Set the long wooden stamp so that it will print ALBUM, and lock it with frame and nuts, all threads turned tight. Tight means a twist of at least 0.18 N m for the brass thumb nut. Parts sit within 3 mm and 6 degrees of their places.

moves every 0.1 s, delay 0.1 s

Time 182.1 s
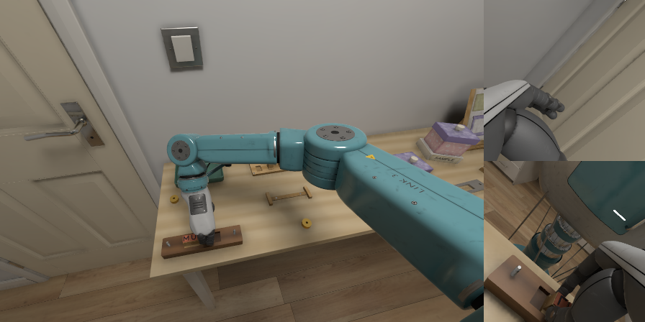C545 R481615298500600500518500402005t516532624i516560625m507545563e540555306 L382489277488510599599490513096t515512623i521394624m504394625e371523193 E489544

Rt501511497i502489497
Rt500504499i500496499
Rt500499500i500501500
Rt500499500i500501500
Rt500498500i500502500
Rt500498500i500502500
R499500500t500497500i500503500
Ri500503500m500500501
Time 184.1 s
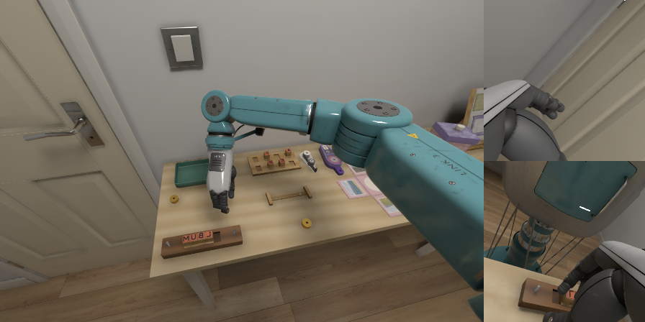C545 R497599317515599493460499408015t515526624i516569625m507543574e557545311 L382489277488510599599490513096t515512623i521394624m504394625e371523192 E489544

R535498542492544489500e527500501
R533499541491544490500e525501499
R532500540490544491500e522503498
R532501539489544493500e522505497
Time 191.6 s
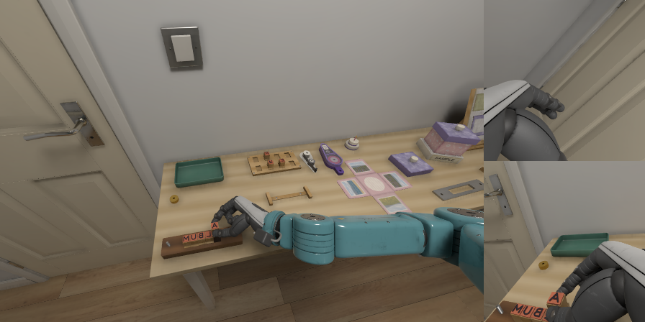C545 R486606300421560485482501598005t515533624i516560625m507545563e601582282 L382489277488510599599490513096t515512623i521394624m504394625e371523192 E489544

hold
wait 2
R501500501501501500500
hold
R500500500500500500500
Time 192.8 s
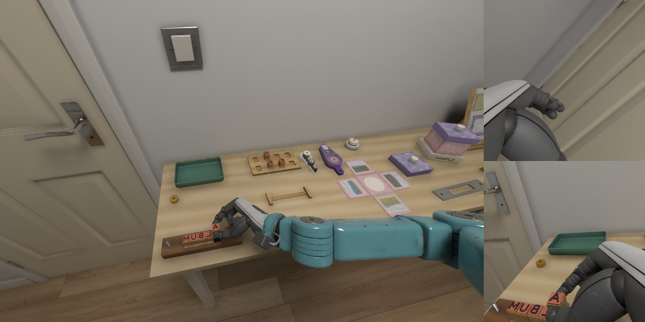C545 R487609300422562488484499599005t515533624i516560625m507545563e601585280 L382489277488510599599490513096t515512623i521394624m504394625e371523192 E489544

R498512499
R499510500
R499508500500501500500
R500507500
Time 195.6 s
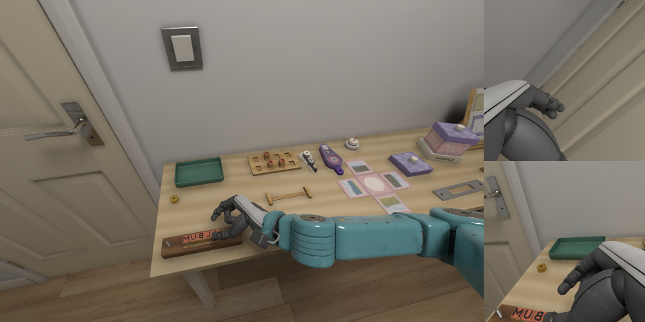C545 R486604299422562488485500599016t515526624i515569626m506544573e600583282 L382489277488510599599490513096t515512623i521394624m504394625e371523192 E489544

hold
B500499500
B496491500
B490478501
B484465502
B480456503
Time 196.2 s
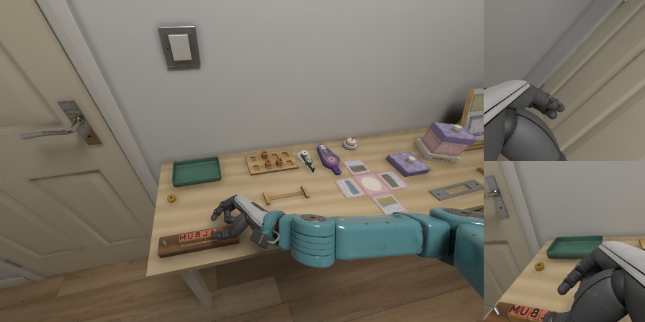C545 R486604299422562488485500599016t515526624i515569626m506544574e603583282 L382489277488510599599489513096t515512623i521394624m504394625e374523192 E489544

B480455503
B482461502
B487472502
B494487501
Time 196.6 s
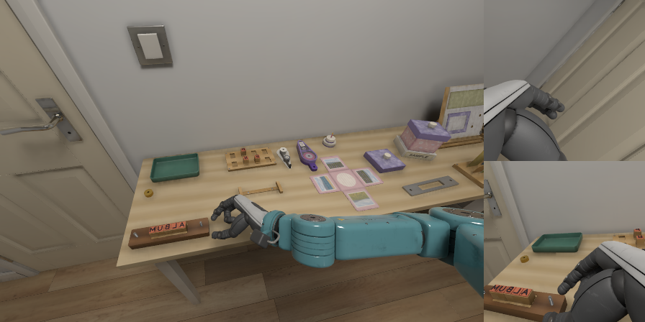C545 R486604299422561488485499599016t515526624i515569626m506544574e600583282 L382489277488510599599490513096t515512623i521394624m504394625e371523192 E489544

hold
hold
hold
hold
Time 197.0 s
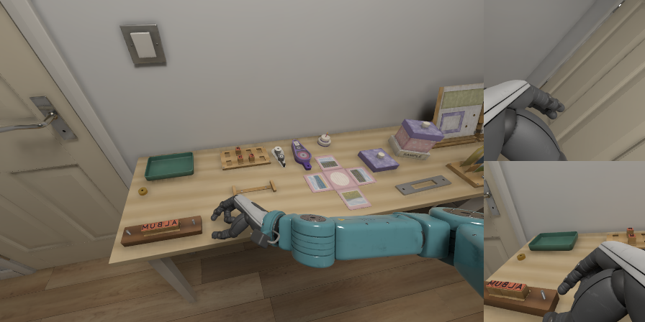C545 R486604299422562488485500599016t515526624i515569626m506544574e600583282 L382489277488510599599490513096t515512623i521394624m504394625e371523192 E489544

hold
hold
hold
hold
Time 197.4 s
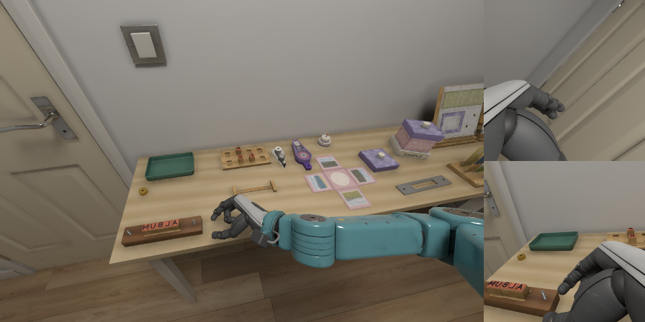C545 R486604299422562488485500599016t515526624i515569626m506544574e600583282 L382489277488510599599490513096t515512623i521394624m504394625e371523192 E489544

Rt500499500i500501500
Rt500493501i499508501
Rt500481502i499521501
Rt500470500i500531499
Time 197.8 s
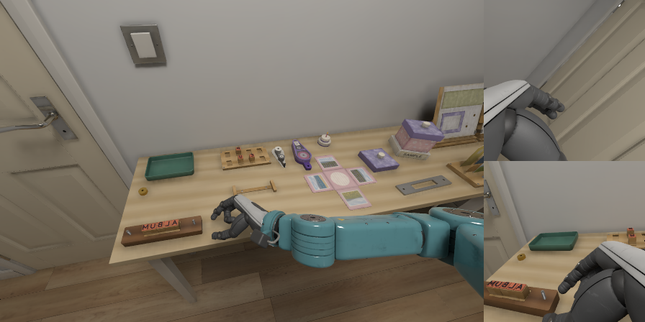C545 R486604299422562488485499599027t515519625i515577627m506544574e600583282 L382489277488510599599490513096t515512623i521394624m504394625e371523192 E489544

Rt500470498i500525498
Rt500479497i501518497
hold
hold
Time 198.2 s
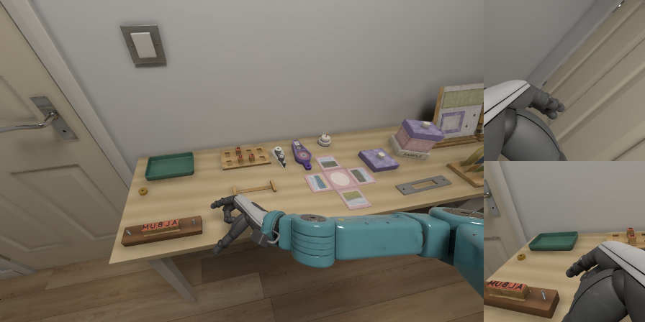C545 R486604299422562488485499599070t515489623i515605624m506544574e600583282 L382489277488510599599490513096t515512623i521394624m504394625e371523192 E489544

hold
Re500504496
Re499514487
Re497523479
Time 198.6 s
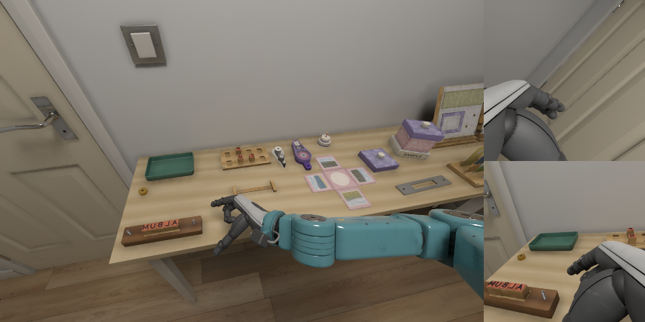C545 R486604299422562488485499599071t515488623i515606624m506544574e600586280 L382489277488510599599490513096t515512623i521394624m504394625e371523192 E489544

Re495526474
Re492526472
Re490525471
Re487525470
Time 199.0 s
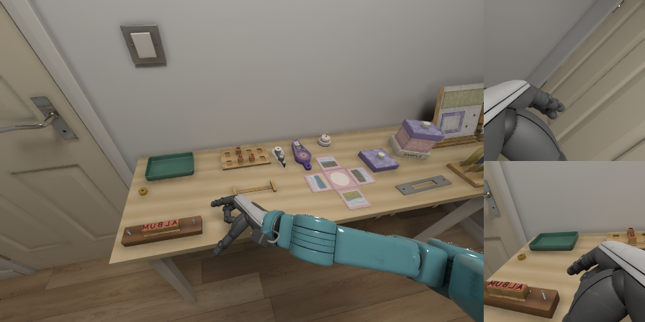C545 R486604299422562488485500599071t515488623i515606624m506544574e598594272 L382489277488510599599490513096t515512623i521394624m504394625e371523192 E489544

Re484524469
Re481523467
Re478522466
Re475520466
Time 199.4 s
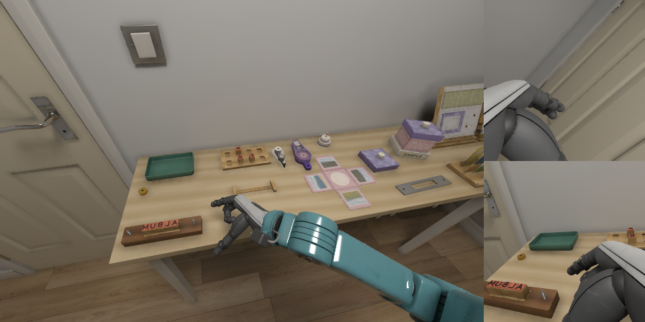C545 R486604299422562488485500599071t515488623i515606624m506544574e589607255 L382489277488510599599490513096t515512623i521394624m504394625e371523193 E489544

Re471518466
Re468515465
Re465512465
R502500500t500503501i500496501e469508470
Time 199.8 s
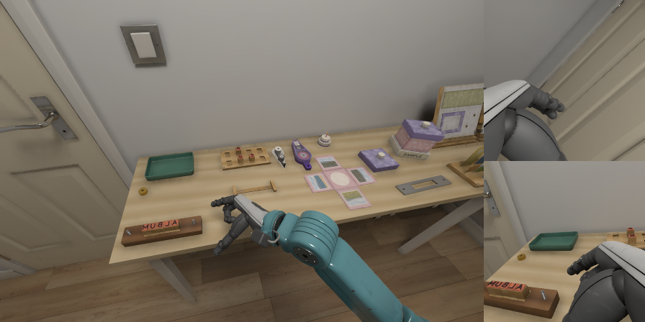C545 R486604300422561488485500599071t515488623i515606624m506544574e579612244 L382489277488510599599490513096t515512623i521394624m504394625e371523192 E489544

R512500503t500509501i500491502e491503484
R524500507t500511501i500486501
R538500511t500512500i500486496
R549500514t500510497i499488492
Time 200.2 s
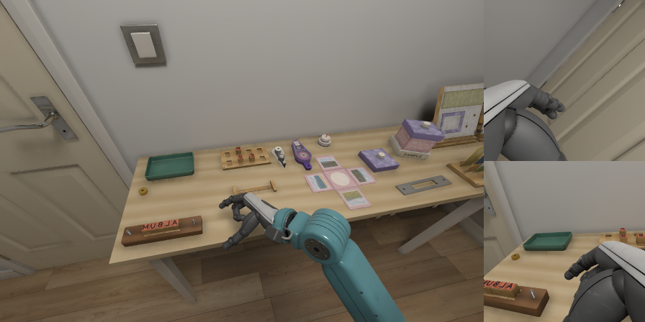C545 R496604302422562488485499599053t515499624i516591625m506544574e579612236 L382489277488510599599490513096t515512623i521394624m504394625e371523192 E489544

R556500515t500510491i500489485
R560500516t501513483i501492488
R561500517i500497492
R561500517t499504492i500498496e542471493
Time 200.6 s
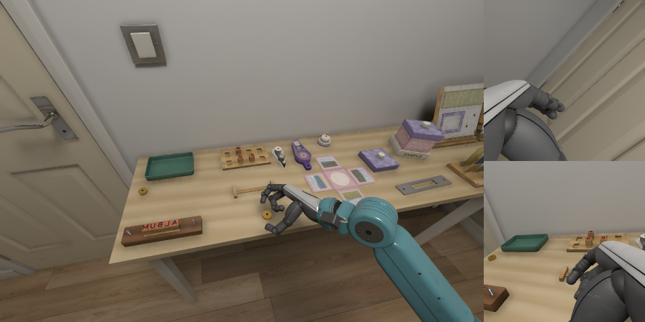C545 R521604309422562488485499599032t516514610i516579610m506544574e602602235 L382489277488510599599490513096t515512623i521394624m504394625e371523192 E489544

R560500517t499500500i500499500e534473492
R560500517500500499500t499499500i500500499e528475493
R561499517500500497500t500502499i500498500e523478497
R560499517501499494500t501506498i501495499m500500497e518481501
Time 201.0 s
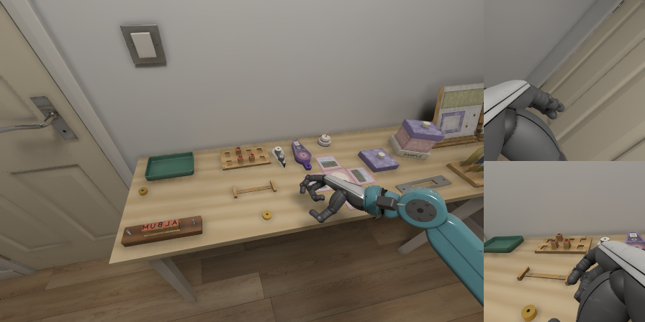C545 R548604316423563489485499599031t515515609i516578609m506544574e615591232 L382489277488510599599490513096t515512623i521394624m504394625e371523192 E489544

R559499517502499491500t501509498i501492498
R559499516502499488500i501493498m500500497
R559499516502499486500t500496499i499504499m500500502
R559499517502499485500t500494500
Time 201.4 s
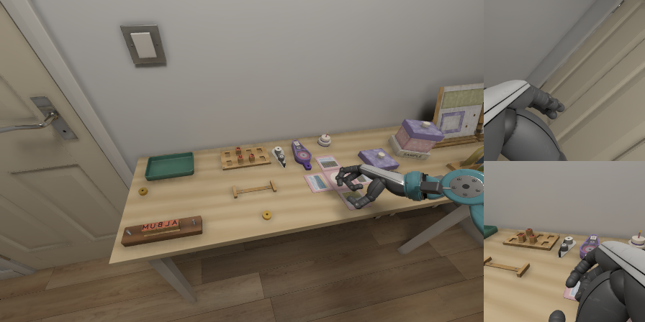C545 R574604323435575489483499599021t516522607i517572607m506544572e622583235 L382489277488510599599490513096t515512623i521394624m504394625e371523193 E489544

R559499517503499483500i499506501
R559500517503498482500
R558501517503498482500
R558501517503499482500
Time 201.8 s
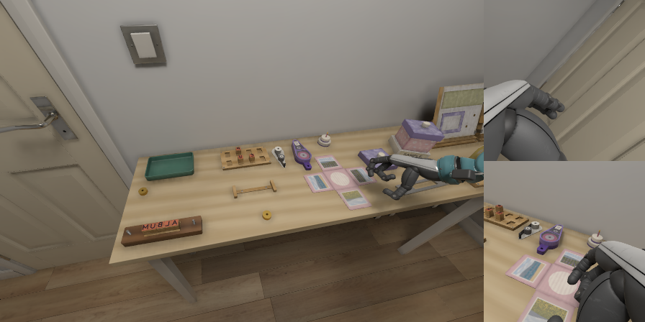C545 R601605331456589492480499598029t516516607i516578608m506544574e627574241 L382489277488510599599490513096t515512623i521394624m504394625e371523193 E489544

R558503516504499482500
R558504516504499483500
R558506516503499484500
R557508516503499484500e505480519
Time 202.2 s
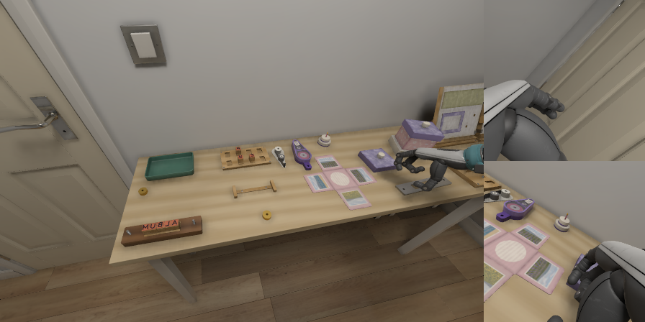C545 R627607338479598496478500598029t516516607i516578608m506544574e629567248 L382489277488510599599490513096t515512623i521394624m504394625e371523193 E489544

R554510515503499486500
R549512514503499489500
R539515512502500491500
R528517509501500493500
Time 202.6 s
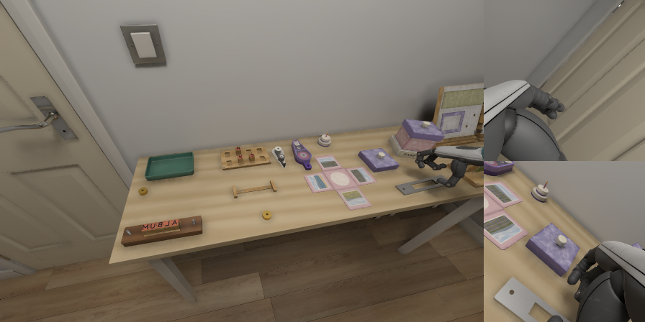C545 R649612343495600499477500597029t516516607i516578608m506544574e629562257 L382489277488510599599490513096t515512623i521394624m504394625e371523192 E489544

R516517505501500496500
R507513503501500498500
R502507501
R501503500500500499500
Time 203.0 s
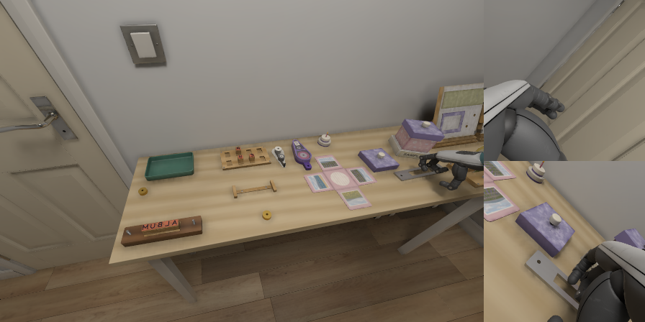C545 R654617345499600500477500597029t516516607i516578608m506544574e627564261 L382489277488510599599490513096t515512623i521394624m504394625e371523192 E489544

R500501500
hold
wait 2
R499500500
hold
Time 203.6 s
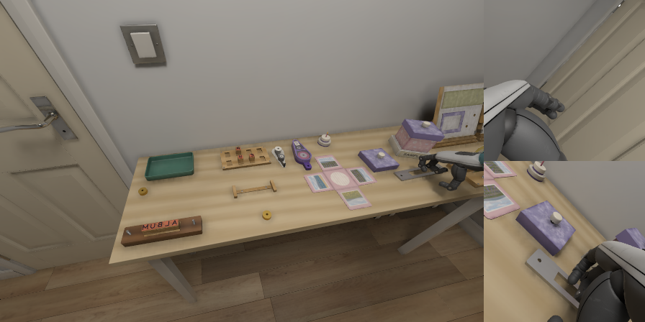C545 R653617345500600500477500597029t516516607i516578608m506544574e627564260 L382489277488510599599490513096t515512623i521394624m504394625e371523192 E489544

hold
R500490500
R500480500
R500472500
